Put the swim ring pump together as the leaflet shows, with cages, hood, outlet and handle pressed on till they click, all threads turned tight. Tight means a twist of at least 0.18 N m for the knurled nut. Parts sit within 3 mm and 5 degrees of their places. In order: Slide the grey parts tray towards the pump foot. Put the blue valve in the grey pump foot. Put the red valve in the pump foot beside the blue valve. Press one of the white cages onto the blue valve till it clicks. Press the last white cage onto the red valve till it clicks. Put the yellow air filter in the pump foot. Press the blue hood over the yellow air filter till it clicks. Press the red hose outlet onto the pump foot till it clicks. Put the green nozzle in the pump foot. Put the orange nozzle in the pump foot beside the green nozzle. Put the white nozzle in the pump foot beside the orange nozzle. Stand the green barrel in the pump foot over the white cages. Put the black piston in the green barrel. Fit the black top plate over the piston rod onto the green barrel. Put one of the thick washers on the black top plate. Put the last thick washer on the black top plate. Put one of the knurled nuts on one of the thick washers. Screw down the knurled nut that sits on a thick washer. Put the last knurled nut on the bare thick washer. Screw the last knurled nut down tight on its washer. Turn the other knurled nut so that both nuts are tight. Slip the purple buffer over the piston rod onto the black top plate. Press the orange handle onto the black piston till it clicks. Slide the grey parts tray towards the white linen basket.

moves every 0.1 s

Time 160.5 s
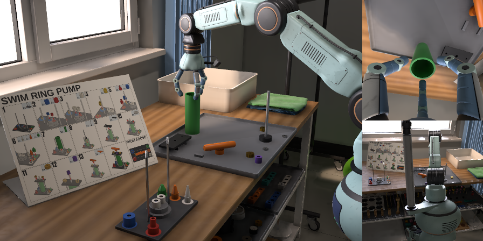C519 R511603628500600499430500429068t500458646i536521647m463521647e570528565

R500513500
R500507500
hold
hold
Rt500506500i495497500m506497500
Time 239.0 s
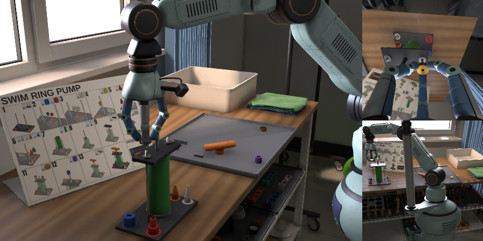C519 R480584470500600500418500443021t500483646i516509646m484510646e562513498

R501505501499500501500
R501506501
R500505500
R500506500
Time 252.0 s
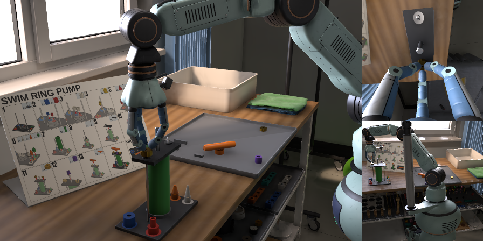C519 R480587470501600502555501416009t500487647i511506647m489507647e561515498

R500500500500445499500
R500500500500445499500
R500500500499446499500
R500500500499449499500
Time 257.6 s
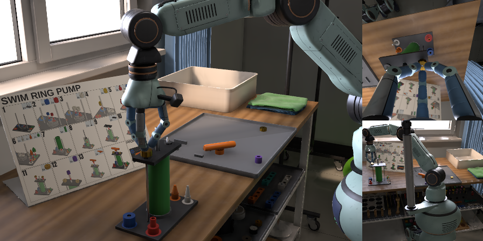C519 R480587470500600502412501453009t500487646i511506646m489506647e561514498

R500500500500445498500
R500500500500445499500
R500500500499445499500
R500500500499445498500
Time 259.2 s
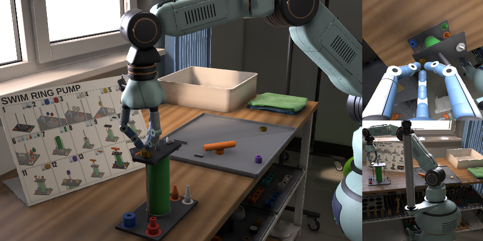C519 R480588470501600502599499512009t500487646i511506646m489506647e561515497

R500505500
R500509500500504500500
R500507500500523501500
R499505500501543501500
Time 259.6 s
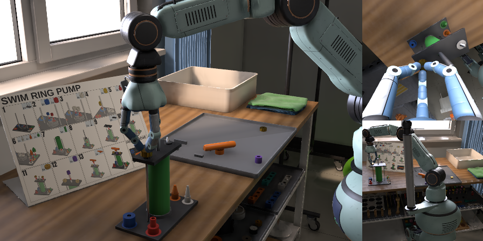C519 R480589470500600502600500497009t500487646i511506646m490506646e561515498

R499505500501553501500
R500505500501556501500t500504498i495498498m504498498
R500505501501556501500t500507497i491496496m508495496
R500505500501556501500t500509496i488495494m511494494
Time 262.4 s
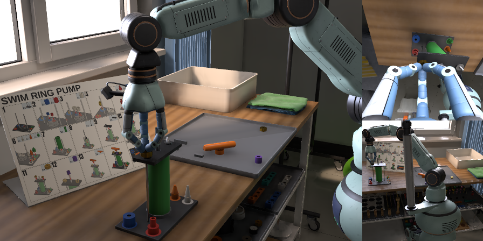C519 R480589470501600502581498559003t500489645i508504645m493504645e561515498

R500495500500479499500t500499501i503502502m496503502
R500498499499456499500
R500500500499447499500
R500500500499446499500
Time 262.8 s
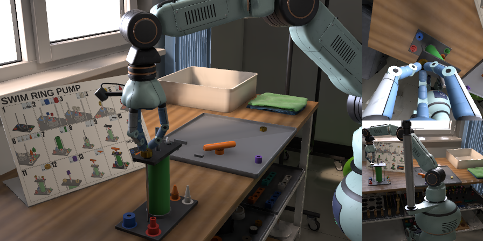C519 R480588470501600502541497591008t500488646i510506646m490506646e561515497

R500500500499445499500
R500500500500445499500
R500500500500446499500
R500500500499445498500
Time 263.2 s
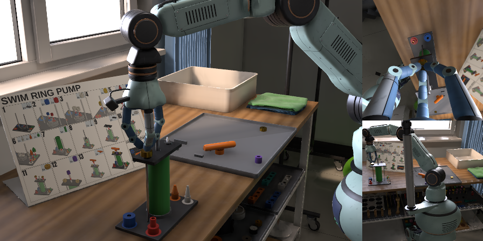C519 R480588470500600503460497592009t500488646i511506646m489506646e561515497

R500500500499445498500
R500500500499446499500
R500500500499446499500
R500500500499445498500
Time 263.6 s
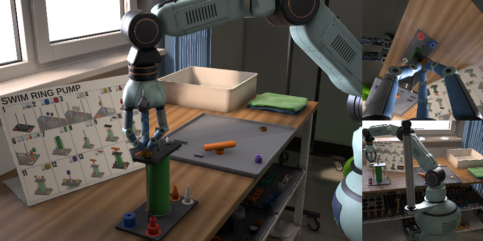C519 R480588470500600503406499533009t500488646i511506646m489506646e561514497

R500500500500445498500
R500500500500445499500
R500500500499445499500
R500500500499445498500
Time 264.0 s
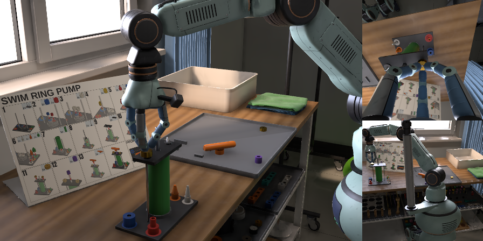C519 R480588470500600503412501452009t500488646i511506646m489506646e561514497

R500500500499446498500
R500500500499445499500
R500500500499445499500
R500500500500445499500
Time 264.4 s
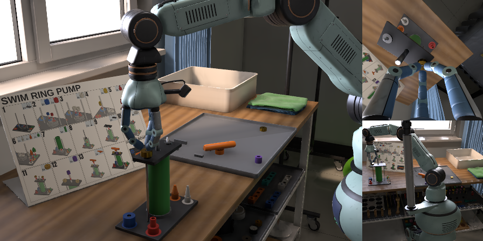C519 R480588470501600502475502403009t500488646i511506646m489506646e561514498

R500501500500445499500
R500500500499445498500
R500500500499445498500
R500500500499445499500
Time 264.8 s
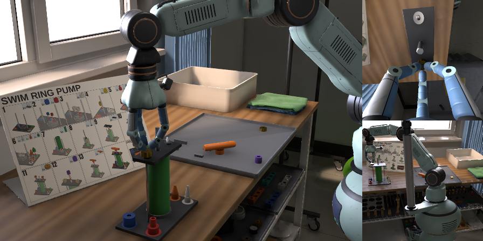C519 R480588470501600502555501416009t500488646i511506646m489506646e561515497

R500500500499445499500
R500500500499445499500
R500500500500446499500
R500500500500449499500
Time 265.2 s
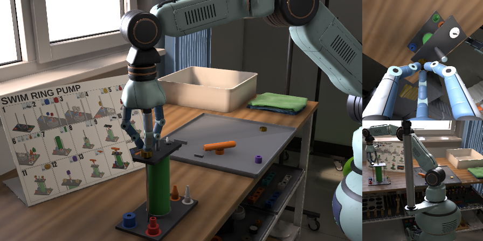C519 R480588470501600503599499483009t500488646i511506646m489506646e561515497

R500500500499468499500
R500500500499489500500
hold
R500500500500500500500
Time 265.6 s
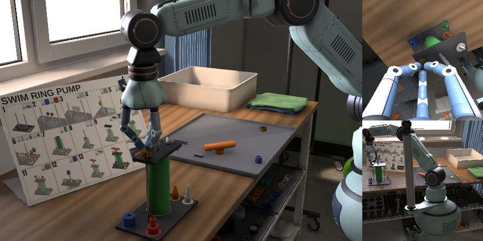C519 R480588470501600502599499512009t500488646i511506646m489506646e561515498

hold
hold
R500505500
R500509500500504500500
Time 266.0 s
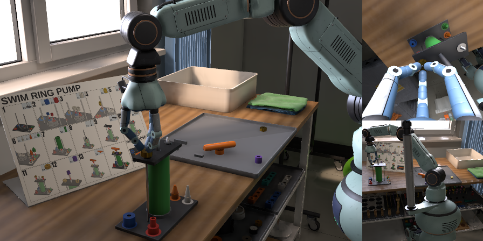C519 R480589470501600502599499511008t500488646i511506646m489506646e561515498

R500507500501523501500
R500505500501543501500
R499505500501553501500m500500501
R499505500501556501500i500502501
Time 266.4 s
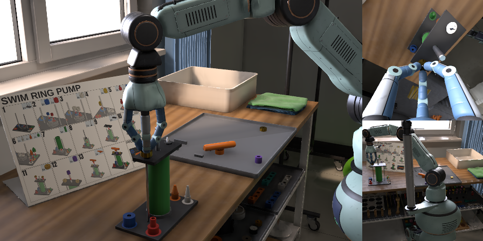C519 R480589470500600502587501451009t500488647i511505646m490507646e561515498

R500505500501556501500
R500505500501556501500i499502501m499499502
R500505500501556501500i499503501
R500505500501556500500
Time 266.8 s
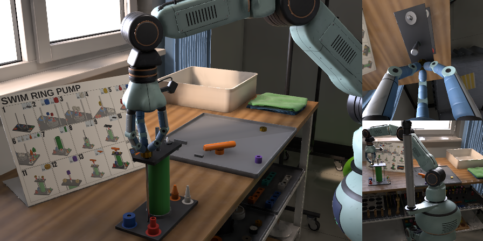C519 R480589469500600502522502403007t500488647i510505646m491506646e561515497

R500506500501556500500
R500506501501556501500i500503501m497500501
R501505501501555501500m496500502
R501505500501556500500
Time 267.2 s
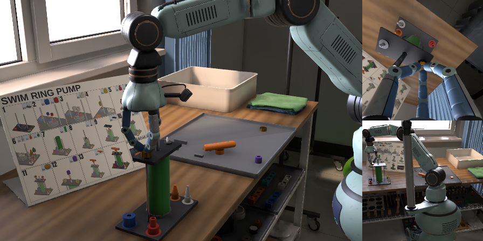C519 R480589470500600502443502418007t500488646i510506646m491507646e561515498

R500505500501555500500i501503501
R500505500501555501500
R500505500501555501500i502504502m496500502
R500505500501556501500m495500502
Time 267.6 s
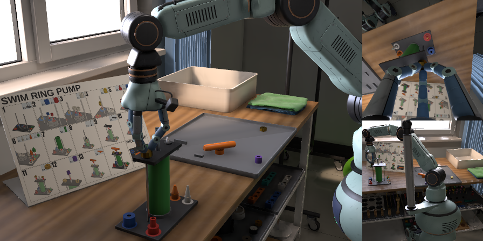C519 R480589470500600503401500486007t500488646i509506646m490507647e561515497

R501505500501556500500i503503502
R501505500500556500500
R500505500500556501500i504503502m495499501
R500505500501555501500
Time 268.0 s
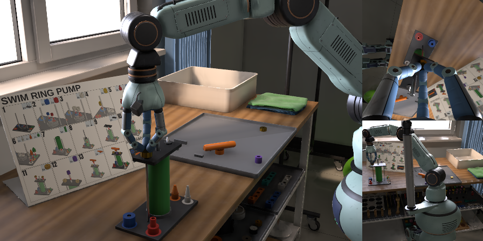C519 R480589470500600502423499563008t500488646i509507646m490507647e561515497

R501505500501556501500t500499501i505503502m495498501
R500505500501556501500
R500505500501556501500t500498501i505502502
R500505500501556501500i505502502
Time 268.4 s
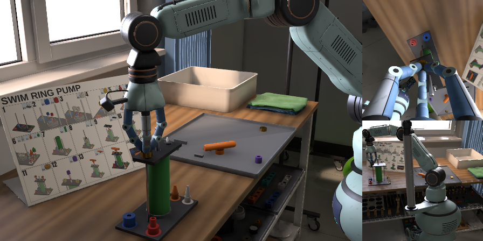C519 R480589470500600503495497600008t500489646i510507646m488506647e561515497

R500505500501555501500t500497501
R500505499501555501500
R500505499501556501500i505501502
R500504499501551501500
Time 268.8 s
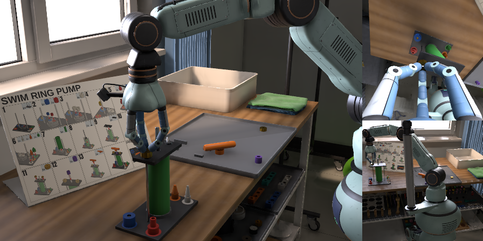C519 R480589470501600503570498572009t500488646i511507647m489506646e561515497

R500500500500532500500t500497502m497500502
R500497500500508500500t500496502
R500496500500480500500t500499500m499500501
R500497499499457499500t500501499i498499499m502500499
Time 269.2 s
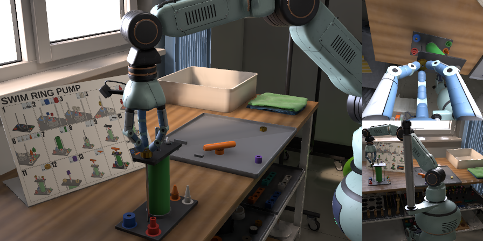C519 R480588470501600503573498569015t500485648i515508648m486506648e561515497

R500500500499447498500t500502499i497499499m503500499
R500501500499445499500i496498499
R500500500499446499500m502500499
R500499500499445499500
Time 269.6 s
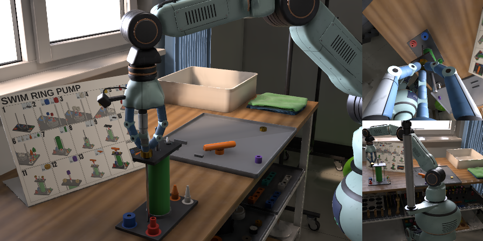C519 R480588470501600502501498600010t500487647i511506647m488506647e561515497

R500500500500445499500
R500500500500445499500
R500500500499445498500
R500500500499446498500
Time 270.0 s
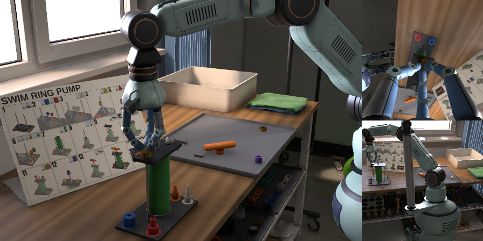C519 R480588470501600503420499560009t500487647i511506647m489506646e561515497

R499500500499446498500
R500500500499445499500
R500501500499445499500
R500500500499445499500
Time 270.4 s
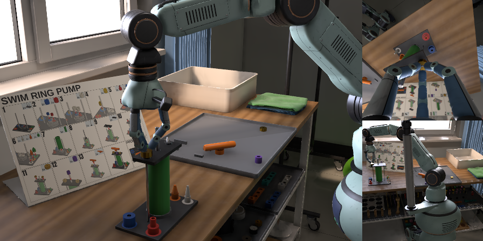C519 R480588470500600502402501482009t500487647i511506647m489506646e561514498

R500500500500445498500
R500500500500446498500
R500500500499445499500
R500500500499445499500
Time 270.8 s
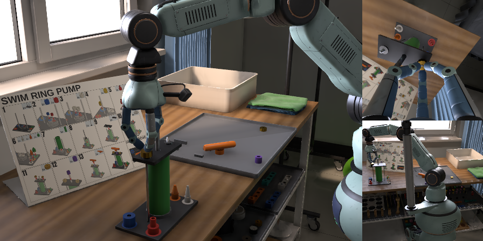C519 R480588470500600502447502415009t500487647i511506647m489506646e561515497

R500500500500446499500
R500500500500445498500
R500500500499446498500
R500500500499445499500
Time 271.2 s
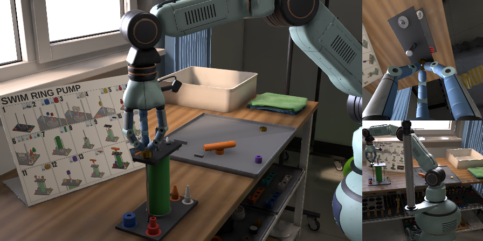C519 R480588470501600502526502404009t500487647i511506647m489506646e561515497

R500500500499445499500
R500500500499445499500
R500501500499445499500
R500500500500445499500
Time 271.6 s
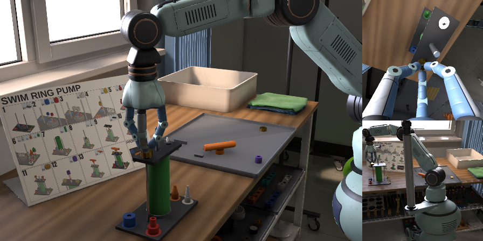C519 R480588470501600502589500454009t500487647i511506647m489506646e561515498

R500500500500445498500
R500501500499449498500
R500506500499468499500
R500509500500492500500
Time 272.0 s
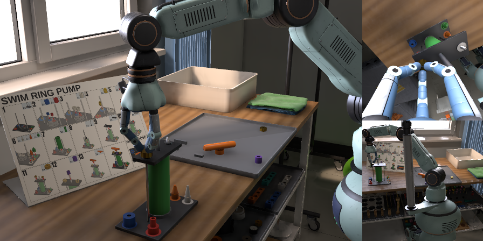C519 R480589470501600502599499511008t500487647i510506647m489506646e561515497

R500507500500519501500
R499507500501541501500i501501500
R499507500501550501500m500501501
R499507500501552501500
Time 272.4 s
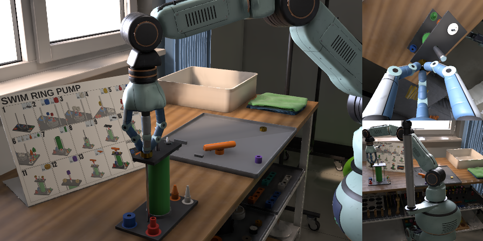C519 R480589470500600502589501455009t500487647i511505646m490506646e561515497

R500507500501552501500i500502501
R500506500501552501500m499501502
R500506500501552501500
R500507500501552500500i500503501
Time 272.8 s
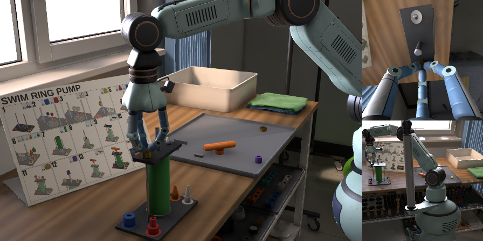C519 R480589470500600502533502405008t500487647i511505646m490506646e561515498

R500507500501552500500m498501502
R500507500501552501500i500504501m498502502
R500507500501552501500m497502502
R500507500501553500500i500505502
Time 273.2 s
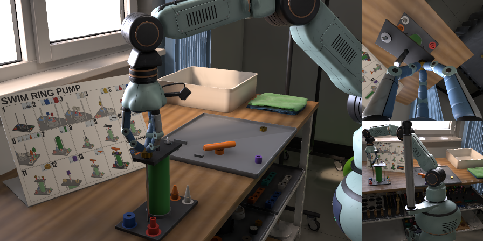C519 R480589470500600502458502409008t500487647i511505646m491506646e561514498

R500507500501553500500
R500504500501548500500m496501502
R500492500501530500500i500506502
R500480500m496501502
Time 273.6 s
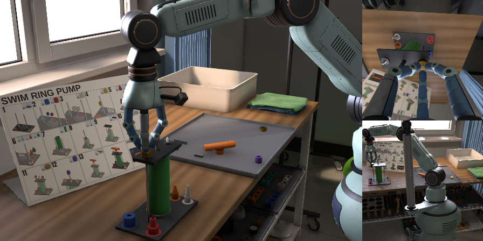C519 R480587470501600503417502445011t500487647i510509648m488507648e561515497

R500481500500503500500i501500500m500499500
Ri500497499m502499499
hold
R500500500
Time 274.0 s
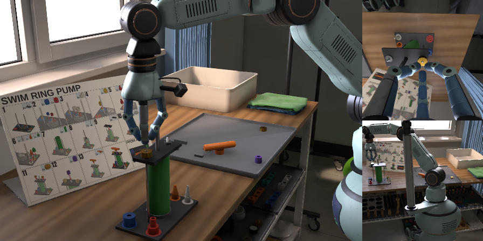C519 R480583470501600503416502446010t500487647i511507647m489506647e561514497

R501498500t500495500i505502500m496503500
R502491502t500487500i511506500m489506500
R504483505500499500500t500488500
R512479515
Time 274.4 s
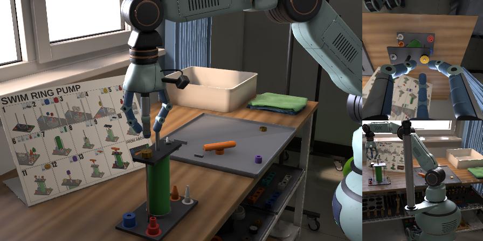C519 R482578471501600503416502445031t500476647i520512647m480511647e563513498

R521480526500499500500
R529486535
R532494540500499500500
R534498542
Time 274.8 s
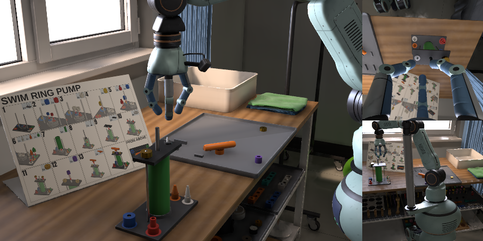C519 R494573487500600502417501444035t500474647i522513647m478512647e576501507

R534500542500499499500
R534501543500498499500
R533502542
R533504543500499499500
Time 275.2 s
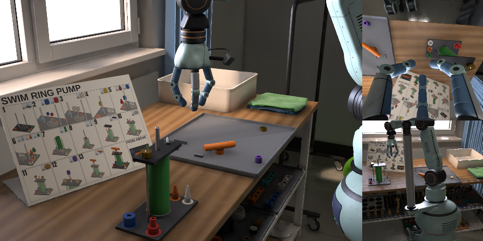C519 R507574504500600502418501443035t500474647i522513647m478512647e591492515

R532505544500499500500
R530506544500499500500
R530507544500499499500
R529509545501498499500
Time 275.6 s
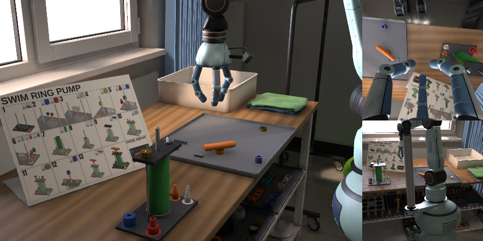C519 R522577525500600501419500441035t500474647i522513647m478512647e604488518

R527510545
R527511546501499500500
R526511546500499500500
R525512546
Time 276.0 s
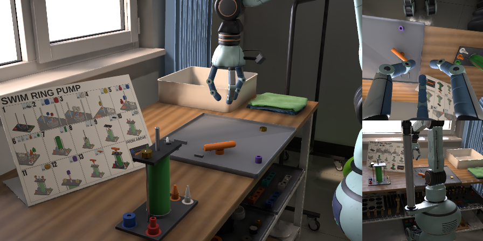C519 R534582546500600500421500439035t500474647i522513647m478512647e610487518

R524513547501499499500
R524514547501498499500
R523515547
R523516548501499500500
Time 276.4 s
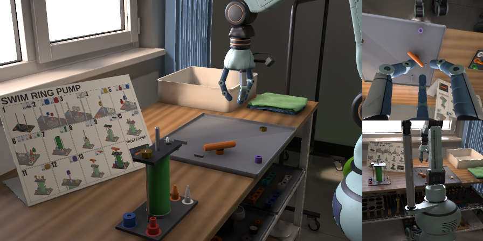C519 R545588566500600500422500438035t500474647i522513647m478512647e608487519

R522517548501499500500
R522517548501498500500
R522517547
R522517547501499499500
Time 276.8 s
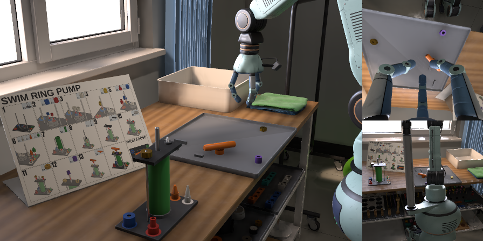C519 R555596586499600500423500436035t500474647i522513647m478512647e603489526

R521517547501499499500
R522518548
R523519548501499500500
R522520546501498500500
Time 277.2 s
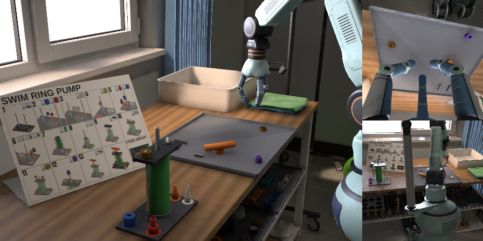C519 R565603607500600500424500435035t500474647i522513647m478512647e598494539

R522522546
R522525544500499500500
R521528541500499500500
R518531536501499500500
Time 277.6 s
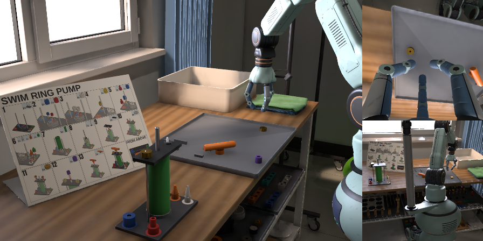C519 R574614625500600499426499433035t500474647i522513647m478512647e596501555

R515533528501499500500
R509532518501499500500
R504529509
R501522504
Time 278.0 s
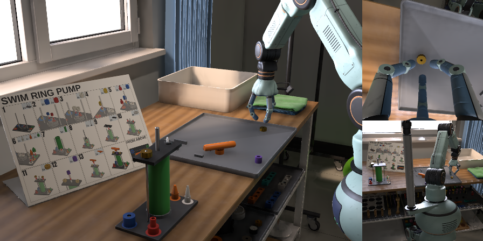C519 R578627632500600499426499433035t500474647i522513647m478512647e595509566

R500515501
R500508500
hold
hold
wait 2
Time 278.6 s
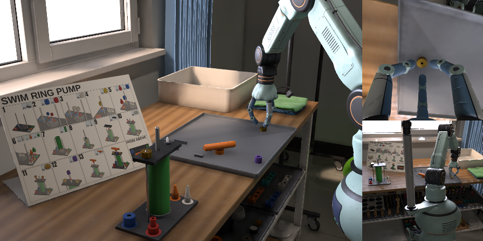C519 R578630632500600500426500432035t500474647i522513647m478512647e594511568

R501506500
R503512500
R502513500
R501510500
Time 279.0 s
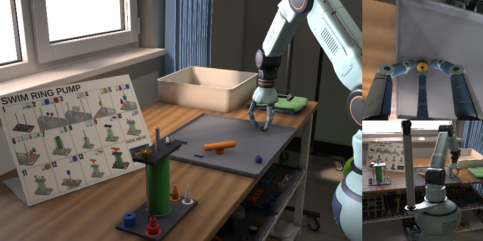C519 R579634632500600500426500432035t500474647i522513647m478512647e594513570

R500506500
hold
R500500500
hold
Rt500505500i495497500m505497500
